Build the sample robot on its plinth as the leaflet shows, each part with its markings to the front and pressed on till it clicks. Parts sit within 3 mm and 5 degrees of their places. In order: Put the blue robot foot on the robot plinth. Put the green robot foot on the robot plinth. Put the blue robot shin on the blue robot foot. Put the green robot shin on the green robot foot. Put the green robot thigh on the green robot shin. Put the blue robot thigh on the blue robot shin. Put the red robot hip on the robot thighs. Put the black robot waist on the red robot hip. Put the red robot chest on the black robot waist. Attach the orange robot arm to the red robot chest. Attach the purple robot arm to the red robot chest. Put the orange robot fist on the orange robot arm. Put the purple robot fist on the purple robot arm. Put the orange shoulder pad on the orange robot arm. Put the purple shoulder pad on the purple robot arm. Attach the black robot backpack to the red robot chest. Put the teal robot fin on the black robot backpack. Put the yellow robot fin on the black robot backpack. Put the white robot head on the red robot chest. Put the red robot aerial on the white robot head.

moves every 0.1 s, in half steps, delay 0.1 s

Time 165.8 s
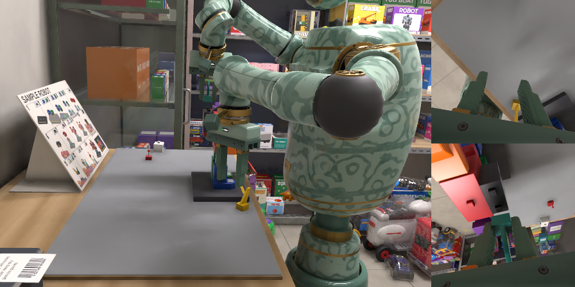C515 R497538517496591540400499492024e507472564 L511573444501600500430501572043e546519381

R500504500
hold
hold
hold
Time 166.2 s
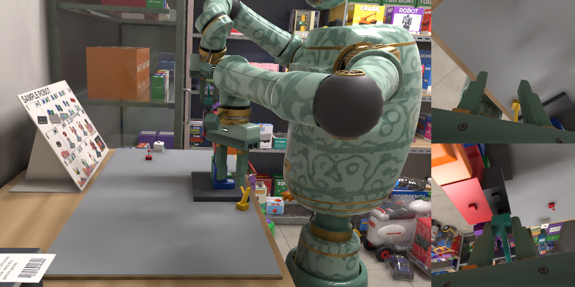C515 R497539516496591541400500491024e506473564 L511573445501600500430501572043e546519381

R501504499
R501508499499498499500
R501510499
R500508500
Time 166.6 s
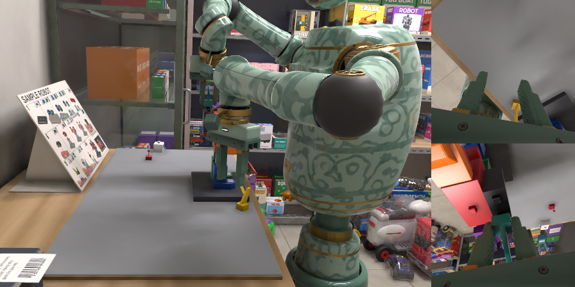C515 R497540516497591540400500491024e506474564 L511573444501600500430501572043e546519381

R500508500
R503506500
R503504500
hold
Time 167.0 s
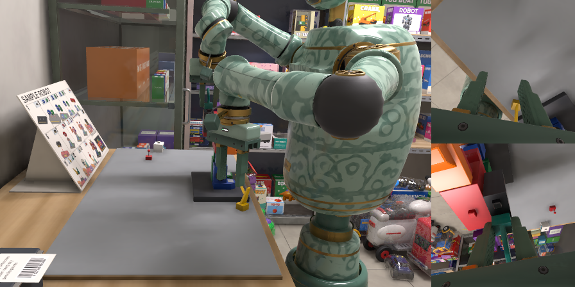C515 R497542516497591540400501491024e505475564 L511573444501600500430501572043e546519381

hold
hold
R500504500
R500510500
R501510501
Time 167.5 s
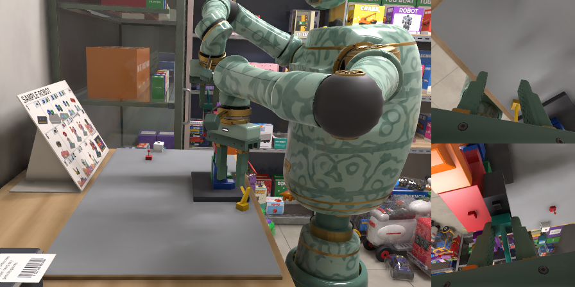C515 R497543516497591540400500491024e505476563 L511573445501600500430501572043e546519381

hold
R503500500
R501494501
R501494501
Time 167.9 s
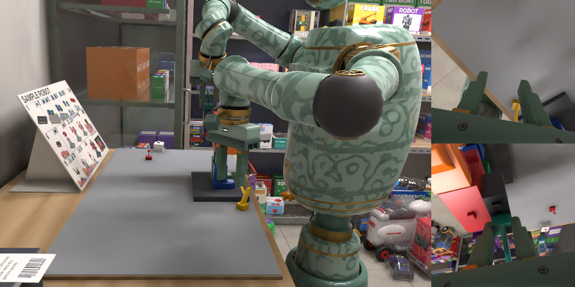C515 R497543516496591540400500491024e505476563 L511573444501600500430501572043e546519381

hold
hold
R501494499500500500500
hold
hold
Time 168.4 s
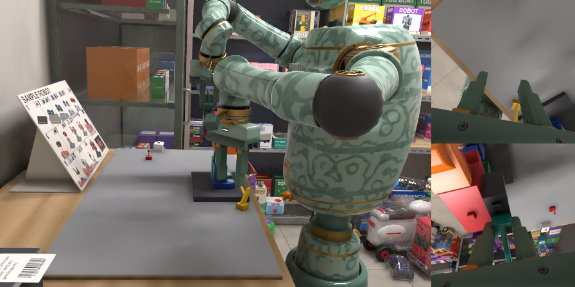C515 R497543516496592540400500491024e505476564 L511573444501600500430501572043e546519381

R501494501500500500514
hold
hold
hold
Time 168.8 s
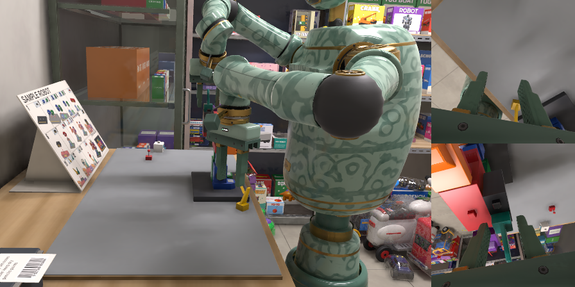C515 R497542516496592540400500491038e505475564 L512573445501600500430501572043e546519381

hold
hold
R500488500 L504504513503500497500
R500474500500502500500 L510508530507500493500
R500454506500508503500 L520518556514500486500
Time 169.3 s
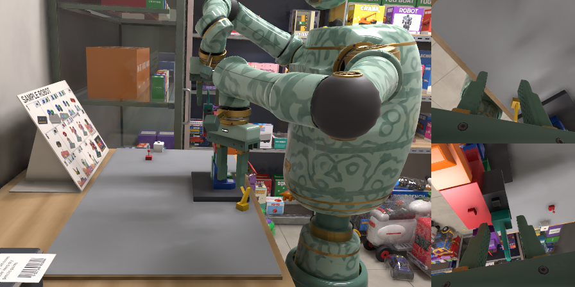C515 R497540516496592540400500491038e506474564 L512574446503600501430501572043e545520382

R496438513499516507500 L527526580521500479500
R489430523496532513500 L533530597525500474500
R485430533493548518520e517470542 L536534606527498473500
R480448543493558524500e510484549 L532532590524498476500
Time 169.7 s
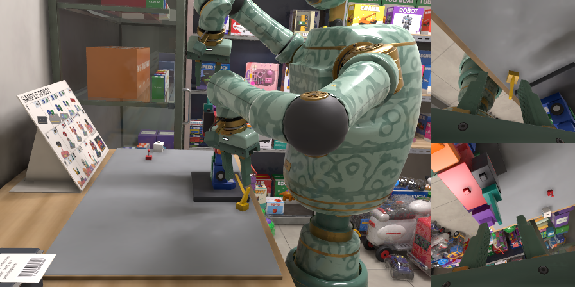C515 R495527520497592538401492510038e510467567 L518580465519597517430501572043e537528388

R476470547493566527500 L524528566520500483500
R478492545492570526500 L513520538511500491500
R478504545492570526500 L506512517504500496500
R478516548492570526500
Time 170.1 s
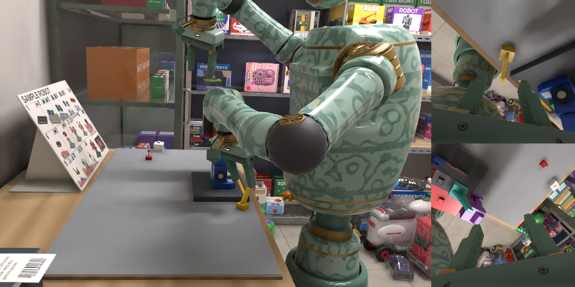C515 R490521530497594533422477558058e511466579 L522585477530591528430501572043e533537395

R478526548493570524500
R476532547493572524500
R476536547492572523500
R478538548492572520500
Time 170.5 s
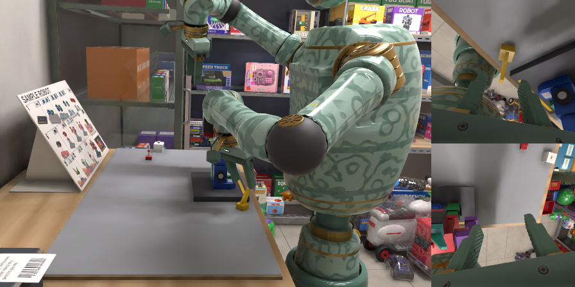C515 R485527540497596529469472591058e510472591 L522586477530591528430501572043e533538395

R478536548493572518500
R476536547494574520500
R476536547492572520500
R476536547493572518500
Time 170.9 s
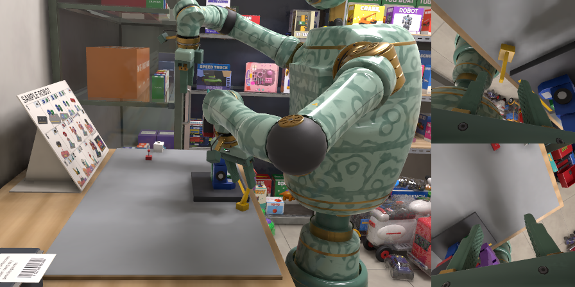C515 R479536551498597524526477594058e509481602 L522586477530591528430501572043e533538395

R478536548493574516500
R478536545493574516500
R476538547493574516500
R476538547493574516500
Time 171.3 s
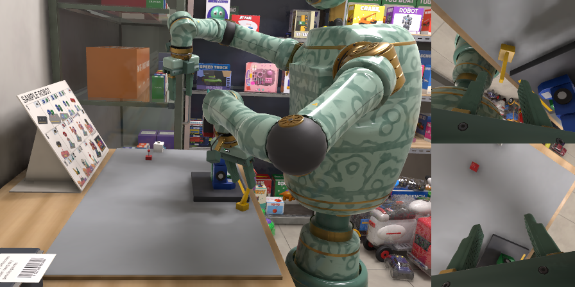C515 R474544561499598519575488565058e511491612 L522586477530591528430501572043e533538395

R478536548492574514500
R478536548493574513500
R476536547494574511500
R478536545493572510500
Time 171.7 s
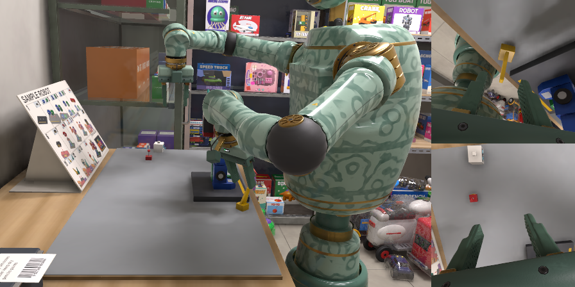C515 R468553572498599514599500513058e514500620 L522586478530591528430501572043e533538395

R478536545493574510500
R476536547492576509500
R476536547493574507500
R478536548494574506500
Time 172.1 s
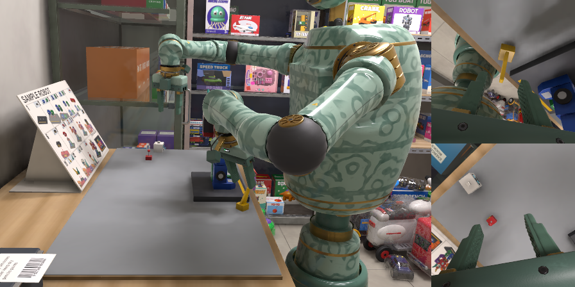C515 R463561582499600508590505457058e517508624 L522586478530591528430501572043e533538395

R478536545494574506500
R478536545494574506500
R476536547493574504500
R476536547493574504500
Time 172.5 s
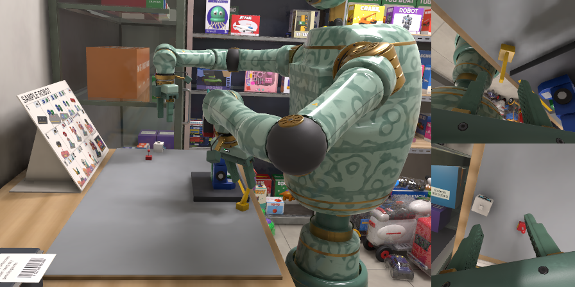C515 R457569593499600504552504414058e519515627 L522586477530591528430501572043e533538395

R479536544494568503500
R483532534496556501500
R487526524496540501500
R494518514499522501500
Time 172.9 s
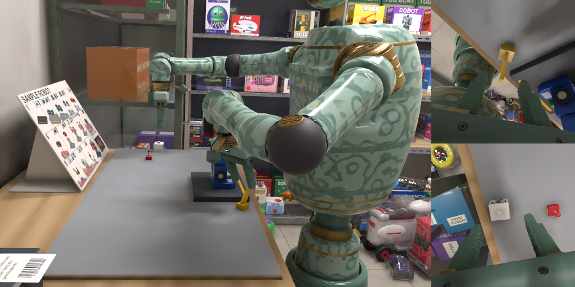C515 R452577601500600499506499400058e520521627 L522586478530591528430501572043e533538395

R497510506500510500500
R499504501
hold
hold
